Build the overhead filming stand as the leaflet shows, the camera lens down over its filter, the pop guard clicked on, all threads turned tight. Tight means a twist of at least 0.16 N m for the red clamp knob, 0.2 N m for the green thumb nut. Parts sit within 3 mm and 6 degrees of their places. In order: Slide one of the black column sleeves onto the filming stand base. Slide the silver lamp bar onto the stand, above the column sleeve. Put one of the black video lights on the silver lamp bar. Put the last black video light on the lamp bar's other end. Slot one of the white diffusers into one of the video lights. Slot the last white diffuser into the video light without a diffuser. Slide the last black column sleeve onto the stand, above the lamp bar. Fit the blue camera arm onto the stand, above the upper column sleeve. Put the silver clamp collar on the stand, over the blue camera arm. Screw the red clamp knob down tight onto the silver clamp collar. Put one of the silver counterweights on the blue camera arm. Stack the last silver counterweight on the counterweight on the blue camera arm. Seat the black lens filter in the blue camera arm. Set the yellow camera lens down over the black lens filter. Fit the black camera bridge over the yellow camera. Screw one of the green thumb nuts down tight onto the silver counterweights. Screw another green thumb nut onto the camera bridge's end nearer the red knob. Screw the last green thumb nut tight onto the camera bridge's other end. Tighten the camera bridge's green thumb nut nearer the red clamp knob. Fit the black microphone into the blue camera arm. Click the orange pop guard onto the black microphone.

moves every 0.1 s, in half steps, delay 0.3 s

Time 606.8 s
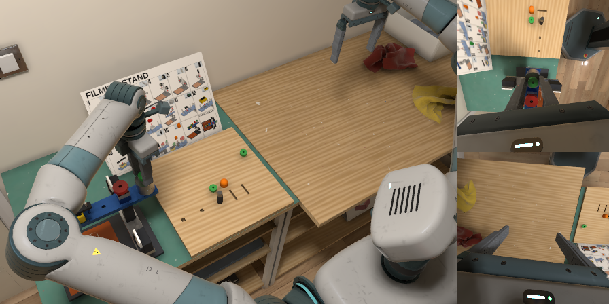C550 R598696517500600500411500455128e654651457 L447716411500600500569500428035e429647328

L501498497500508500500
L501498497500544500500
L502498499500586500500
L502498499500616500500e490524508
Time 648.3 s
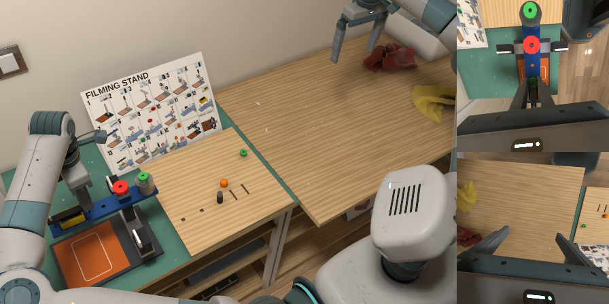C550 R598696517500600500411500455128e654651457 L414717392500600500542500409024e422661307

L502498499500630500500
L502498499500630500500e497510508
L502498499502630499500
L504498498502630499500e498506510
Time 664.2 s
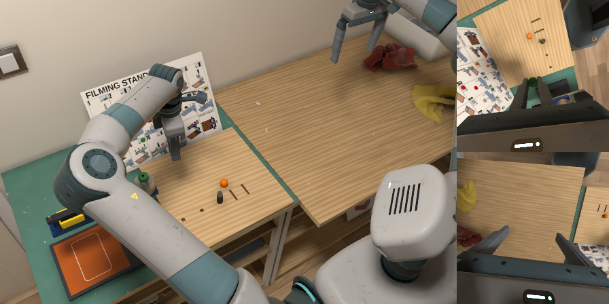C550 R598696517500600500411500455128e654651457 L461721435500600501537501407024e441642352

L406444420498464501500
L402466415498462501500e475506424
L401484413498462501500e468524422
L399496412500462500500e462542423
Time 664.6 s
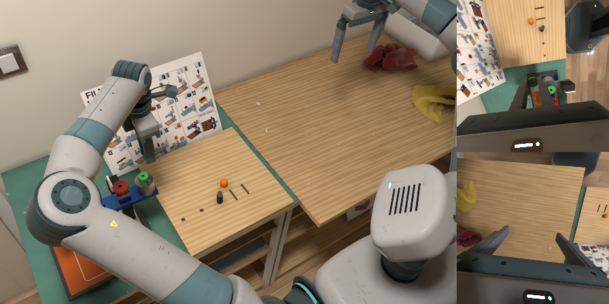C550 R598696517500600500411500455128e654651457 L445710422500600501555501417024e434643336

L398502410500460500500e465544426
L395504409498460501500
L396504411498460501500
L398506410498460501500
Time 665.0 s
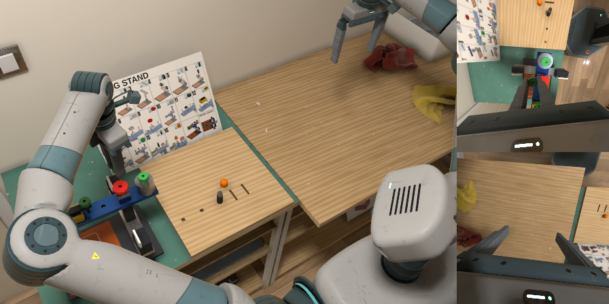C550 R598696517500600500410500455128e654651457 L428708408501600501573500432024e428648321

L399506412498460501500e486530441
L405512416499462503500e489528446
L415514425499466503500e492524456
L435514442501474502500
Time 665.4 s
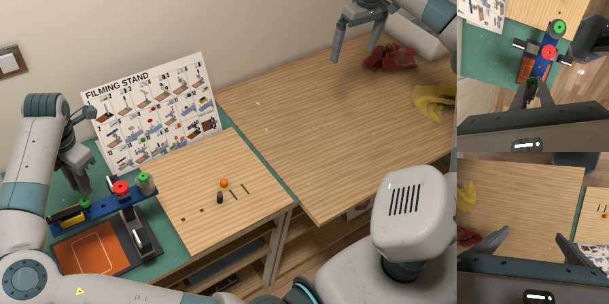C550 R598696517500600500410500455128e654651457 L409709393501600501587500451024e424655309

L458510461500482500500
L478504479
hold
hold
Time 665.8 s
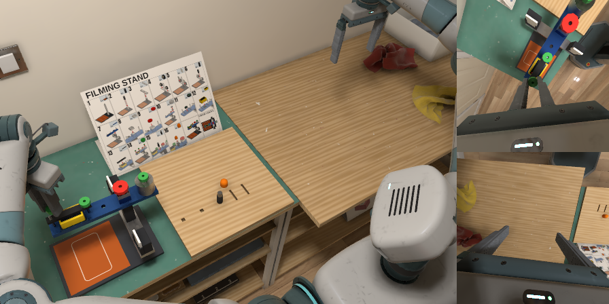C550 R598695517500600500410500455128e654651457 L396712382501600501594500467024e423659301

hold
hold
hold
L504498500
L507496501
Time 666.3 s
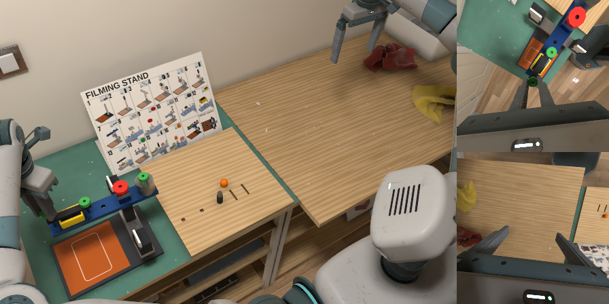C550 R598696517500600500411500455128e654651457 L395712381500600501595500469024e423660300

hold
hold
L504498498
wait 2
L502498499498500501500
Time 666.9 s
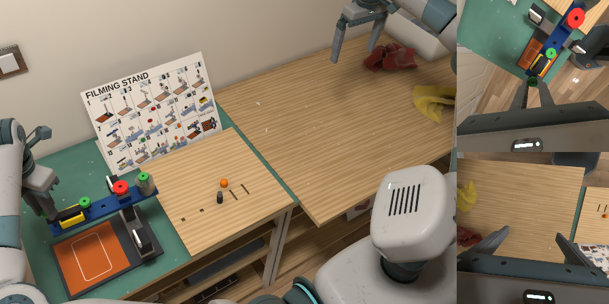C550 R598696517500600500411500455128e654651457 L396712381500600501595500468024e423659301

L501500502498502501500
L502504504
L503508501
L502512499
L503514497
L504514498e493518505
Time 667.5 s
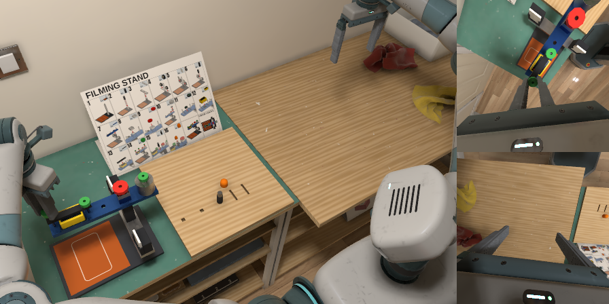C550 R598696517500600500410500455128e654651457 L395713382500600500595500468024e423659302

L504512498e493518505
L502508499e494516507
hold
hold
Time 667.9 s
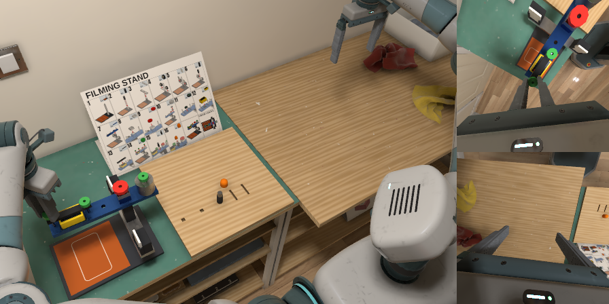C550 R598696517500600500411500455128e654651457 L395715382500600500595500468024e422662301

L504498498
hold
L504498498500508500500
L504498498500546500500
L504498498500588500500
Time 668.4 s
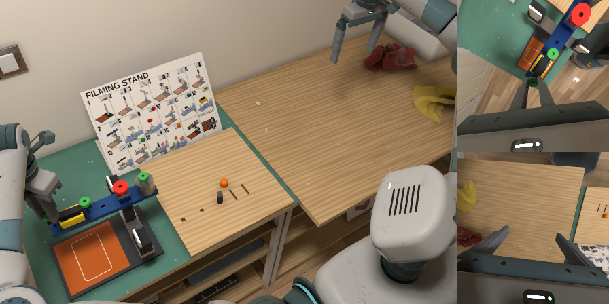C550 R598696517500600500411500455128e654651457 L395716382500600500595500468024e421663301

L504498498500620500500e498506505
L504498498500632500500
L504498500500636500500
L503498501500636500500e498506510
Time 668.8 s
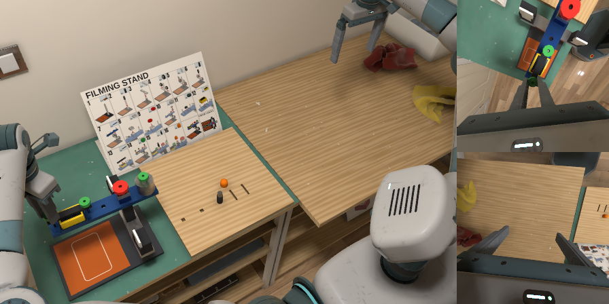C550 R598696517500600500411500455128e654651457 L395716382500600500580500439024e421664301

L503498501500636500500
L504498498500636500500e499502507
L504498498500638500500
L504498498502638499500
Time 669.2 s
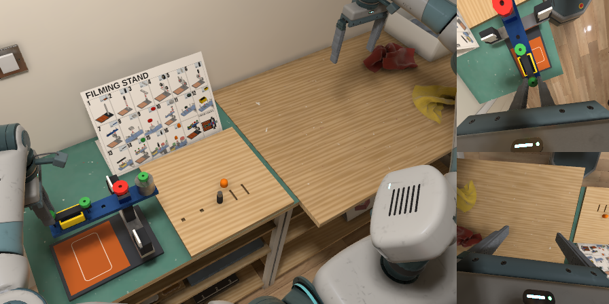C550 R598695517500600500411500455128e654651457 L395716382500600500511500401024e420666301

L504498498500638500500e499506507
L504498498500636500500
L504498498500636500500
L502498499500636500500e499504507
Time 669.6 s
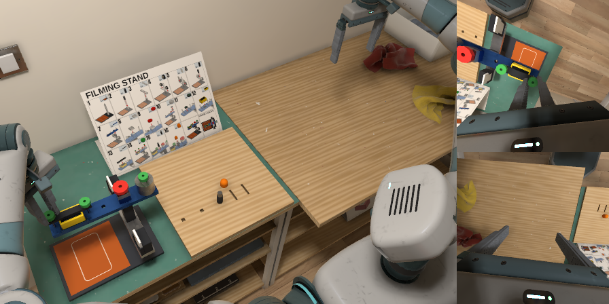C550 R598696517500600500411500455128e654651457 L395716382500600500434500425024e420667301

L502498499502636499500
L502498499502636499500
L504498498500636500500e499502507
L504498498502636499500
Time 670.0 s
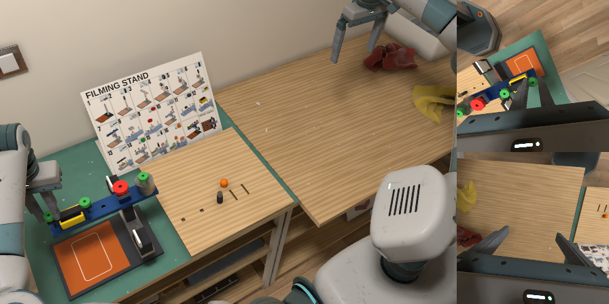C550 R598695517500600500410500455128e654651457 L395716382500600500400500496024e420668302

L504498498502636499500
L502498499499636498500e499504509
L502498499500636500500
L502498499500636500500
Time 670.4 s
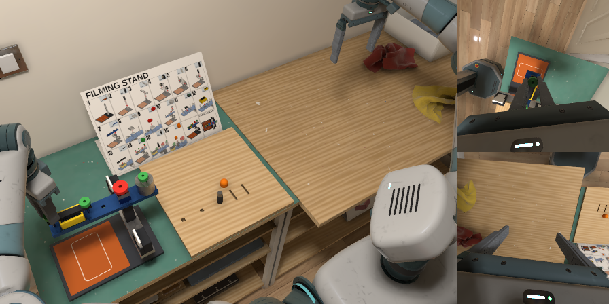C550 R598696517500600500411500455128e654651457 L396716382500600500429500570024e419669302

L503498497502638499500e499500507
L503498497499638498500
L503498497500636500500
L502498499500628500500
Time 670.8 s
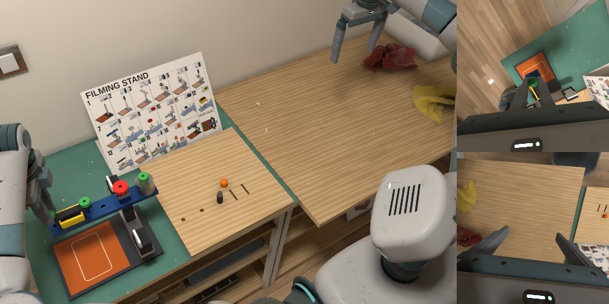C550 R598696517500600500410500455128e654651457 L395716382500600500503500600024e419670302

L502498499499590498500
L502498499499548498500
hold
hold
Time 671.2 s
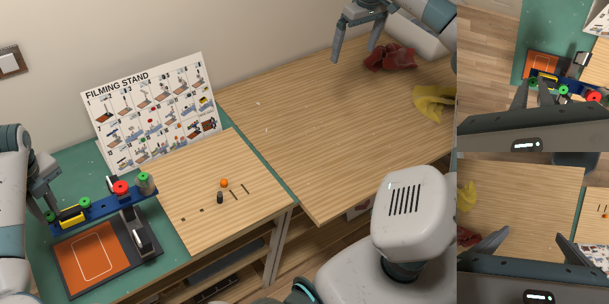C550 R598696517500600500410500455128e654651457 L395716382500600500573500568024e419671302

hold
L504498498500494500511
L504498498500480500500e502492504
L504498498500442500500
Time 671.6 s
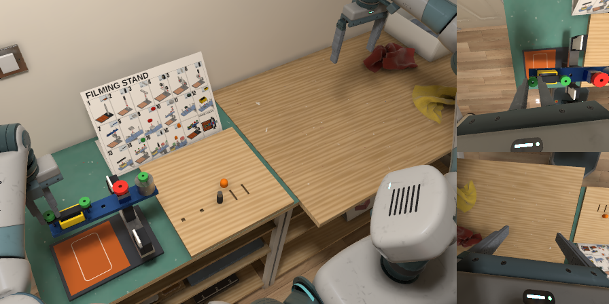C550 R598696517500600500411500455128e654651457 L395716382500600500581500558024e419672302

L502496499500402500500
L502496499500374500500e502492506
L502498499498364501500
L503498497498362501500
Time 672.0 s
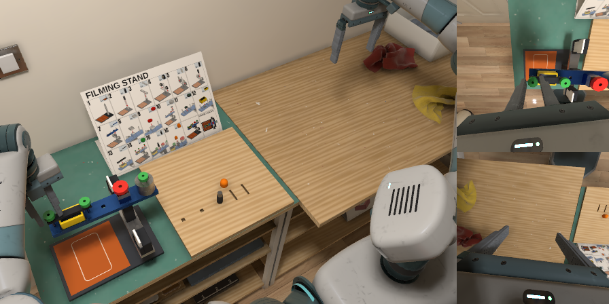C550 R598695517500600500411500455128e654651457 L396717382500600500568500573035e419671302

L503496497498362501500e502494504
L503498497500360500500
L502498499501360502500e502486506
L502498499500360500500
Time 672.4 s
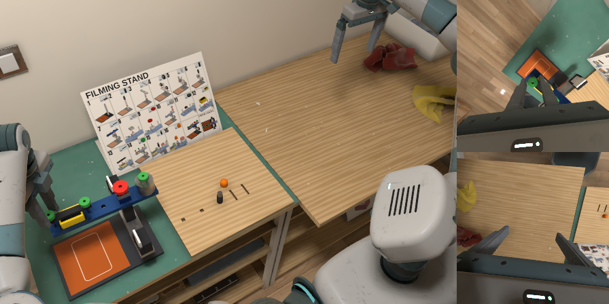C550 R598696517500600500410500455128e654651457 L396717382500600499494501600035e419670302

L502496499500362500500
L504496498500362500500
L504498498500362500500e502488506
L502498499500360500500
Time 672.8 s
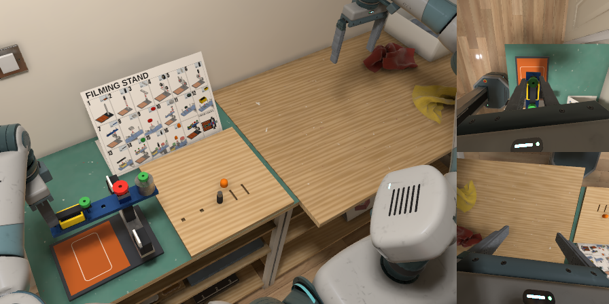C550 R598696517500600500410500455128e654651457 L395716382500600500422500562035e420669302

L502498499500360500500
L502496499500360500500
L504498498498362501500e502490506
L502498499500362500500
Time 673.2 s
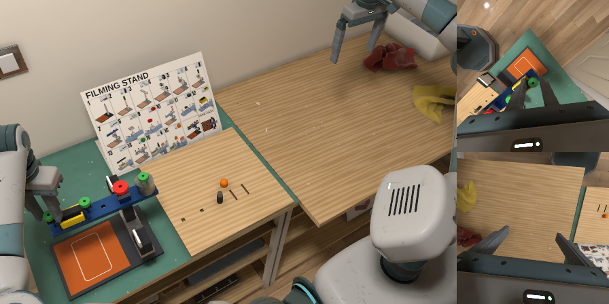C550 R598696517500600500411500455128e654651457 L395716382500600500401500484035e420668301

L504498498500362500500
L502496499500362500500e503488507
L502498499500362500500
L502496499500360500500
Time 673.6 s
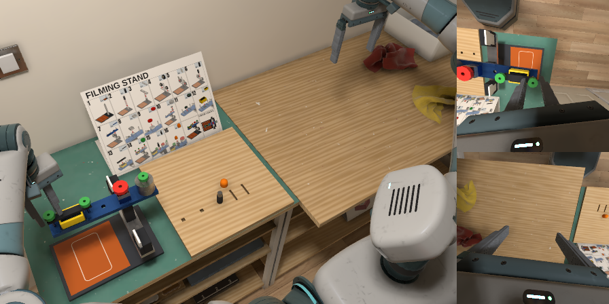C550 R598695517500600500411500455128e654651457 L395717382500600500446500416035e420667301

L504498498500360500500e503490503
L503496497500360500500
L503496497500362500500
L502498499500362500500e503488507
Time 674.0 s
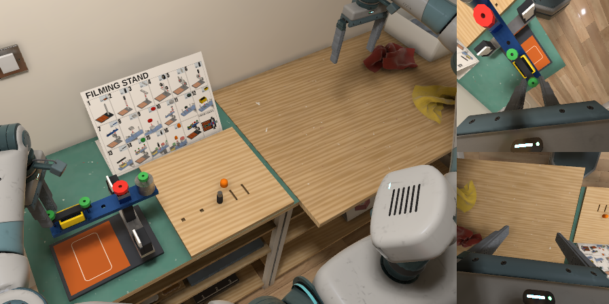C550 R598696517500600500410500455128e654651457 L395717382500600500526500403035e421665301

L502498499500368500500
L502498499501406502500
hold
hold
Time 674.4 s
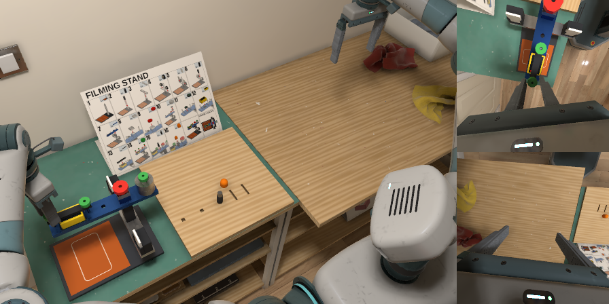C550 R598696517500600500411500455128e654651457 L395717382500600500589500454035e421663301

L504498498500498500465
hold
hold
hold
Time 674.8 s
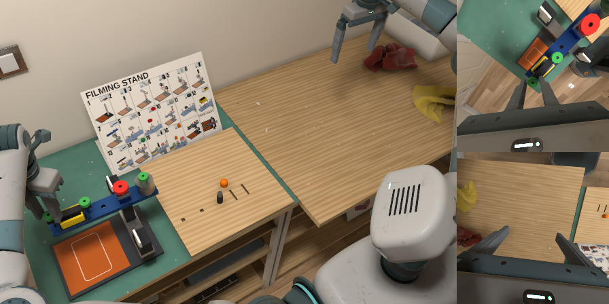C550 R598696517500600500411500455128e654651457 L395717382499600500599501484035e421663301

L502498499500508500500
L502498499500544500500
L504498498500586500500e499502507
L504498498500616500500
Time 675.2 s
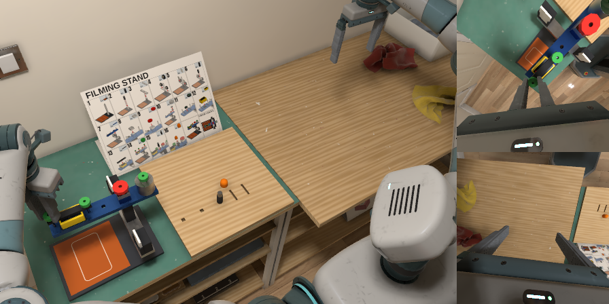C550 R598695517500600500411500455128e654651457 L395717382500600500598500482024e421663301

L504498498500628500500
L504498498500630500500e499502507
L502498499500630500500
L502498499500632500500
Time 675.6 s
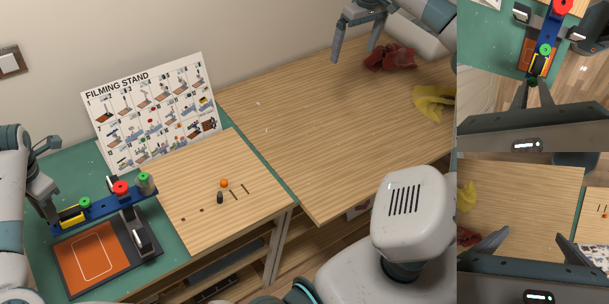C550 R598696517500600500411500455128e654651457 L395717382500600500572500431024e421665301

L502498499500632500500
L504498498500632500500e497508508
L504498498500630500500
L504498498500632500500e499500509
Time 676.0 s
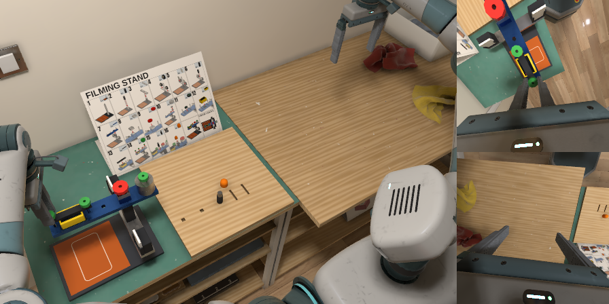C550 R598696517500600500411500455128e654651457 L395717382500600500501500400024e420666301

L504498498500632500500
L504496498500632500500
L502496499500632500500e498504510
L502498499500632500500
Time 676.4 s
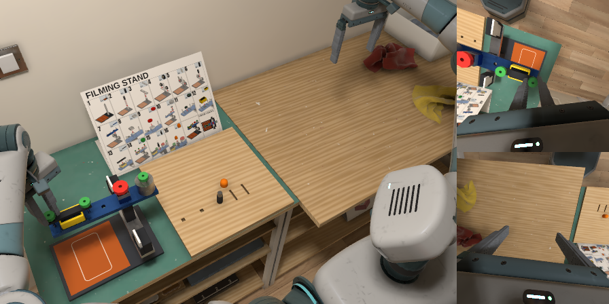C550 R598696517500600500410500455128e654651457 L395717382500600500430500429024e420667301

L504498498500630500500
L504498498500630500500e499500509
L504498498500632500500
L502498499500632500500
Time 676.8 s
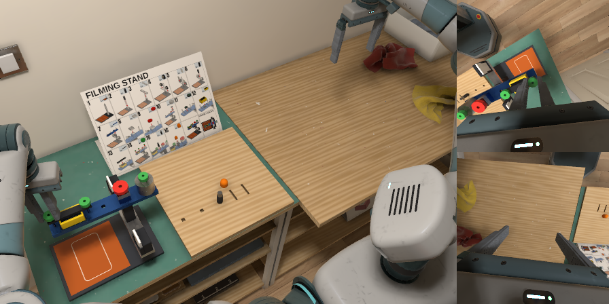C550 R598696517500600500411500455128e654651457 L395717382500600500400500500024e420668302

L504498498500632500500
L502498499500630500500e499504507
L504498498500632500500
L504498498500632500500
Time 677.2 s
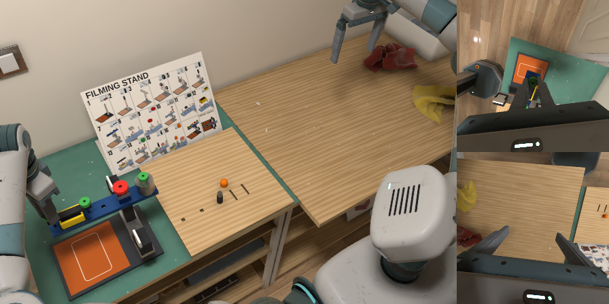C550 R598696517500600500410500455128e654651457 L395717382500600500429500571024e419669302

L504498498500632500500e499502507
L502498499499632498500
L502496499500632500500
L502498499500632500500e499502507
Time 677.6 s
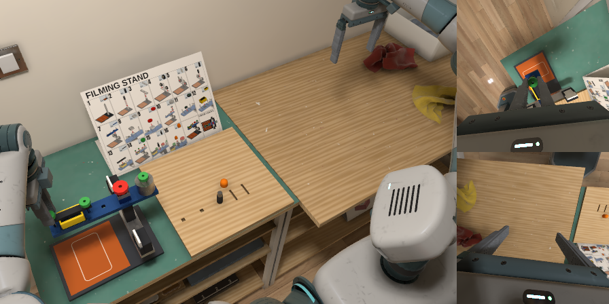C550 R598695517500600500411500455128e654651457 L395717382500600500501500600024e419670302

L503498497500624500500
L503498497500586500500
L504498498500544500500
hold
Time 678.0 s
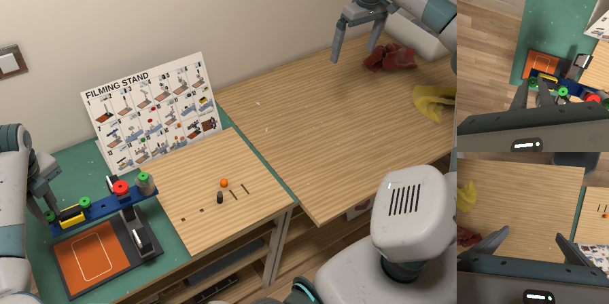C550 R598696517500600500411500455128e654651457 L395717382499600500571500570024e419671302

L502496499500504500500
hold
hold
L504498498500492500511
